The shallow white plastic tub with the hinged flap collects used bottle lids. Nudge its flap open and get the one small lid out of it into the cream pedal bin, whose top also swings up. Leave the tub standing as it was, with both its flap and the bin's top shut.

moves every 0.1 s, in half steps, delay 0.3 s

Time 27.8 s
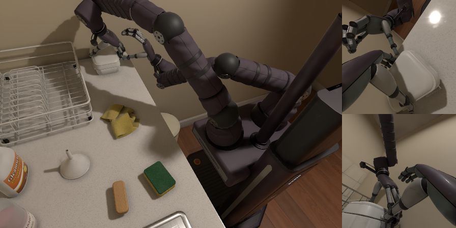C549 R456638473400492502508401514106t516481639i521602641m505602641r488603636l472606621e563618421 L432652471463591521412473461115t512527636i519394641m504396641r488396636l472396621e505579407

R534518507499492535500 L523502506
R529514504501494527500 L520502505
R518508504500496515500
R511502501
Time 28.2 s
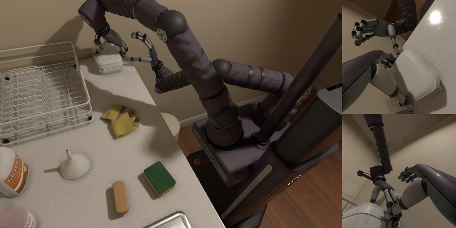C549 R464641475406467496532407516106t515481639i521602641m505602641r488603636l472606621e561633429 L436652472463591521412473461115t512527636i519394641m505396641r488396636l472396621e508576407

Lt501463509r501506501
hold
hold
R485504493 L504504500
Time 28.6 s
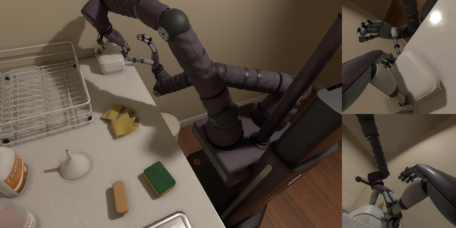C549 R467643475409458494540410517106t515481639i521602641m505602641r488603636l472606621e560636431 L437652473463591521412473461115t512527636i519395641m505396641r488396636l472396621e508576407

R472508489 L504506500
R466508487 L504508500
R472504489501500503500 L504510500
R481502498 L503512499
R487500505 L504514500
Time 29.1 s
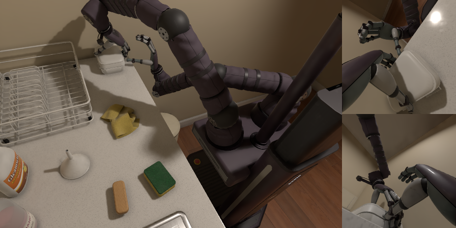C549 R463643474409458494540410517106t515481639i521602641m505602641r488603636l472606621e560639432 L437652473463591521412473461115t511527636i520395641m505396641r488396636l472396621e508576407

R488496508500500500500 L506516501t504463509i500518501m499509500r500505500
R488494508
R489484504t500501500 L508518502t505463510i500516502m499508501
R491476500 L510520502i500514502m500506501r500505500
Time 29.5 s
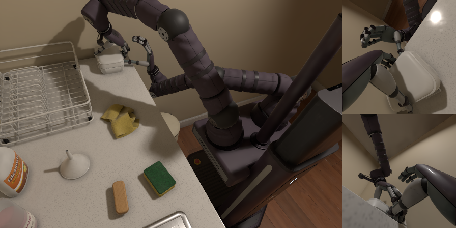C549 R460644474410458493541410517106t515481639i521602641m505602641r488603636l472606621e561643434 L437652473463590521412473461115t509528635i520396641m505397641r488397636l472396621e508576407

R492466498 L509524504t506460510i501513501m500505500r500504500
R493462497t497505501 L509526504t506460511r500502500
R491458496t498509503 L509528504t506461511i502512501r500500501
R492458494t498515504 L512530503t506462511i502511502m500504501
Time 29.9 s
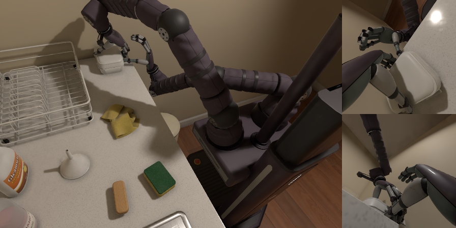C549 R459643475409459493539410517110t517477638i521602641m505602641r488603636l472606621e561642434 L437652473463590521412473461115t509530634i519398642m504399641r488399636l472396621e508576407

R492464494t498516505 Lt506463511i501509502m500503501r500502500
Rt498516504 Lt507465511i501508501m500502500
Rt498515504 Lt507467512i500506501m501502500
Rt497514504 Lr500501500
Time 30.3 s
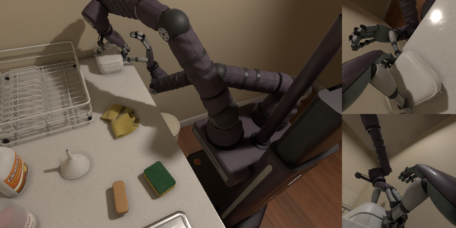C549 R459640475408462493537409517114t517473636i521602641m505602641r488603636l472606621e561638433 L437653473462590521412472460115t508533633i520398641m504399640r488399637l472396621e508576407

R494482495 Lt507470511i501502500m500499500r501500500
R495486496t497512503 L515518505t505479510i501499500r500499500
R497494497t497514504 L512512503t502493504i500499500m500499500r499500500
R501502498 L508504502t500501500i500499500r500499500l500499500
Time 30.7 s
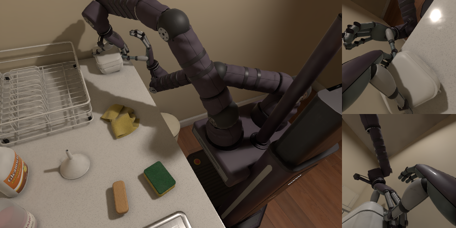C549 R459638475408461493537409517109t516478638i521602641m505602641r488603636l472606621e561636433 L436654473461590521413472460115t508537631i520402642m504400641r487399636l472396621e508576407

R503512499t497512503 L504494500t500501499i500497500m500497500r500497500l500501501
R505516498 L503488499t500503498i501495500m500495500r500495500l500496499
R504516500 L503488499t502508494i502480492m500484495r500486496l498483490
R506518501t497501500 L500486496t504505495i502478489m500485494r500487495
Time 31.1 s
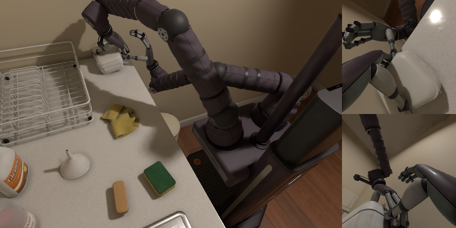C549 R459639475408460493538409517103t516484640i521602641m505602641r488603636l472606621e561637433 L436654473463590520412473461115t508538630i519399642m504399641r487398636l472395621e507576407

R507518499t497498500 L500488496t505499501i502482490m500487494r500488495l499490493
R507518499t498496499 L499490497t502495504i501496498r500493496l500496497
R514512498t499496499e499510497 L499492497t499493505i500502502l500496497
R524506500t501495499e499500488 L499492497t502496502i500504502
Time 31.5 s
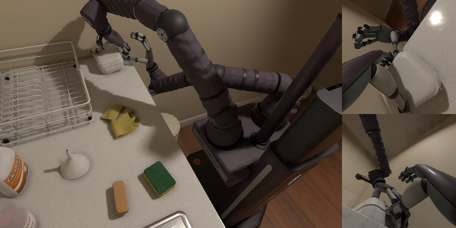C549 R459642475409458493540410517097t514490642i521602641m505602641r488603636l472606621e561641434 L437652473464591521412474461115t511545624i521378633m504382636r487384632l471381613e507577407

R536496499t502495499e499478484 L497492497l500498498
R542490500e499470484 L497492497i500501500
R534490498
Rt501499500 Ll499496497
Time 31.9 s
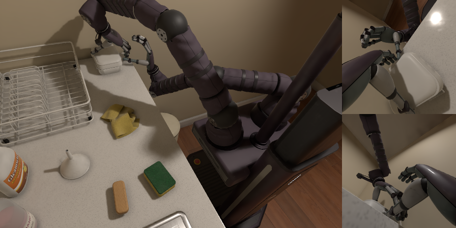C549 R462644475410458494541410517103t513484640i521602641m505602641r488603636l472606621e560641433 L436651472464591521412474461115t514537630i521378633m504378633r487378629l471378611e507577407

Ll499496497
hold
hold
R492498498499498497500 L499498497496500498500
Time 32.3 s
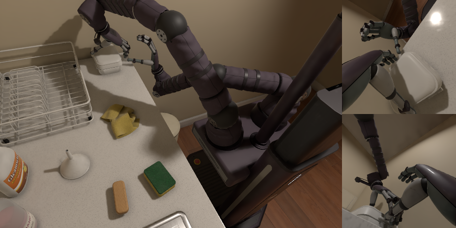C549 R466643475410458494541410517105t515482640i521602641m505602641r488603636l472606621e560637431 L435651472464591521412474461115t515537630i521379633m504378633r487378629l471380613e507577407

R484496497501496494500 L495498497493498497500l500498498
R477494494502494492500 L490500498486498491500
R477494494502494492500 L490502498481496489500
R485496495 L494502499481498489500l500496497
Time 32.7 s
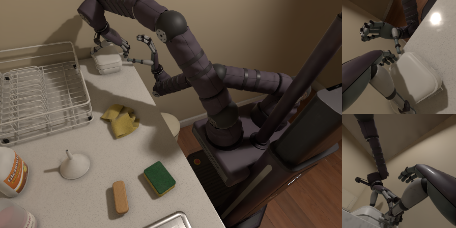C549 R465643475409459493539410517106t515481639i521602641m505602641r488603636l472606621e560637431 L435651472465592519411474461115t515537630i521379633m504378633r487378629l471380612e506578408

L497502501486498491500
L502500501491498496500
Ll500499499
hold
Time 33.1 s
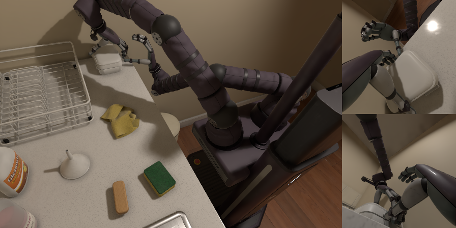C549 R461643474408462490536408518106t515481639i521602641m505602641r488603636l472606621e560638432 L433652471471595509410476463115t515537630i521379633m504378633r487378629l471378611e502585414

L503498497500500500500
Ll500497498
Lt500497502i500506504m500507504r500505504l501510506
L503496499t500488507i500512507m500513507r500511507l502519509
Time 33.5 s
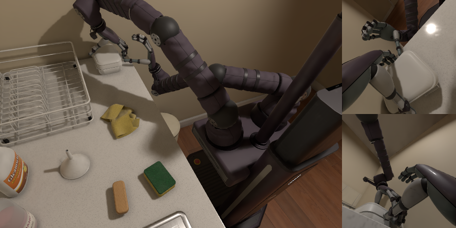C549 R462643474408462490536408518106t515481639i521602641m505602641r488603636l472606621e560638431 L433652471471596507410476463115t515537630i521379633m504378633r487378629l471380612e502586415

Li500512506m500513506r500512506
Lt500492505i500512503m500512503r500513503
Lt500503499i500505501m500511501r500511501l500502499
Lt500493502i500501500m500501500r500503500l500495499
Lt500477507i500504501m500501500l500494499
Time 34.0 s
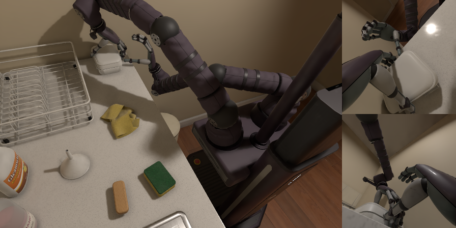C549 R462643474408462490536408518106t515481639i521602641m505602641r488603636l472606621e560638432 L433652471472596507410476463115t515527636i521390640m504391640r487390635l473398621e502586415

Lt500463509i499513502m500503500r500497500
Lt501464509i499518502m500509500r501505501
Lt501464508i499525502m500516500l500501501
Lt501463507m500517500l500505501
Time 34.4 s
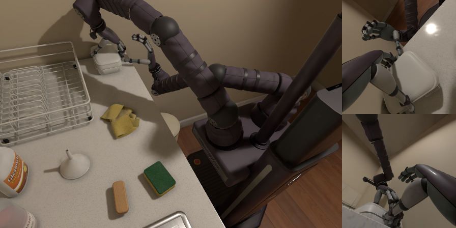C549 R462643474408462490536408518106t515481639i521602641m505602641r488603636l472606621e560638432 L433651471471595507411476463115t515526635i521391640m504392640r487393635l472393620e502586415

Lm500516500r500506501
Lm500514500
hold
hold
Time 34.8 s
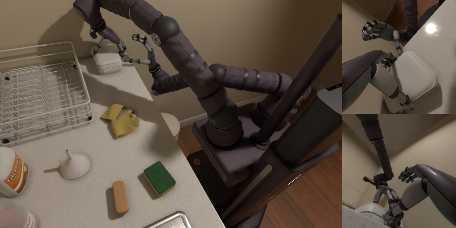C549 R462643474408462490536408518106t515481639i521602641m505602641r488603636l472606621e560638432 L433651471471595507411475463115t515525637i521392640m504394640r488394636l473397621e502585415

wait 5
R492500494 L503502499
R480502491 L503504499
R473504487 L503506499
R476504491 L503508499
R483502499 L503510499
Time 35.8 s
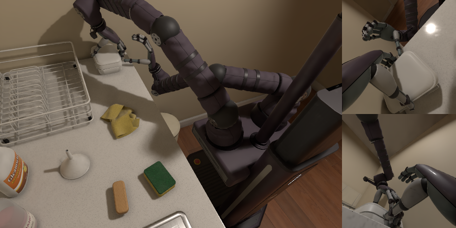C549 R461643474408462490536408518106t515481639i521602641m505602641r488603636l472606621e560639432 L433651471471595507411475463115t515525637i521392640m504394640r487394636l472398621e502585415

R487500505
R490498508 L506512501
R490492508 L506514501
R491484505 L508516502t504461508i500521502m500512500
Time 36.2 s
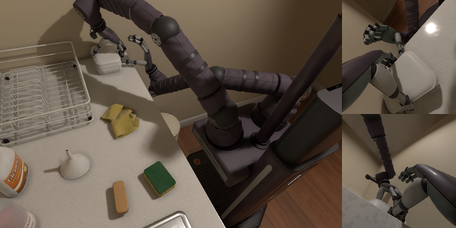C549 R457644473408462490536408518106t515481639i521602641m505602641r488603636l472606621e560642433 L433651471471595507411475463115t514526637i521393640m504394640r487394636l472398621e502586415

R493474501 L508520502
R493468497t499503501 L510522502
R494464495t498506502 L510524502t502459509i500520502m501513500r501505500
R495462496t498510503 L510526502
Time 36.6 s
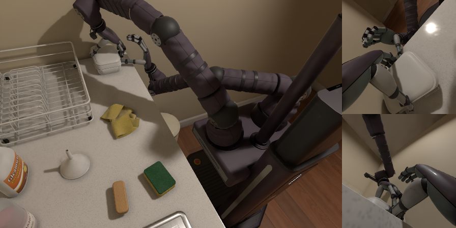C549 R456643474407464490534408518109t516478638i521602641m505602641r488603636l472606621e561642434 L433652471470595508411475462115t513527636i521394640m504395640r487395636l472398621e502586415

R495462496t499514505 L509526504
R495470496t499518506 Lr500505501
Rt499520506
Rt499523507 L506524501
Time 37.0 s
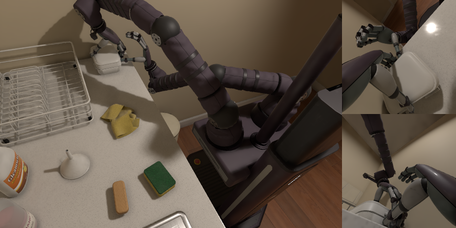C549 R455639474407465490533407518114t515471635i521602641m505602641r488603636l472606621e561638433 L433652471471595508411475462115t512530635i521396640m504398640r488397636l472398621e502585415

Rt499525507
Rt499526507
Rt499527507
Rt499528507
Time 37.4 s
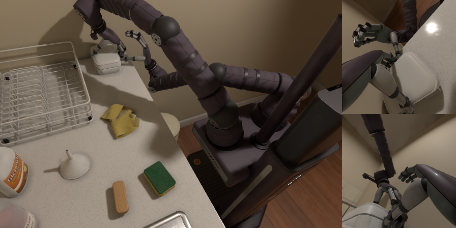C549 R455639474406467490531407518114t515473636i521602641m505602641r488603636l472606621e561638433 L433652471471595508411476462115t512531634i521397640m504398640r487399636l472398621e502585415

Rt499530507
Rt499531507
Rt499532507
Rt499533507
Rt499533507
Rt499534507
hold
R497470497t499534507 L507528503
